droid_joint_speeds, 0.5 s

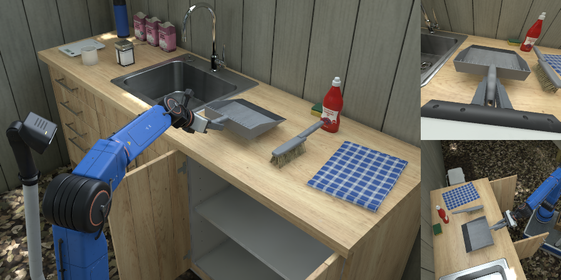R joints -73 4 95 -45 35 55, 599 649 987, 60 60 -53, 71 -70 0, 22. Camera 633 -709 1824, -4 83 -55, 100 4 -1

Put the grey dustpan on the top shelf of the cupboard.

[-0.01, -0.03, 0.04, -0.01, 0.00, 0.01, 0.91]
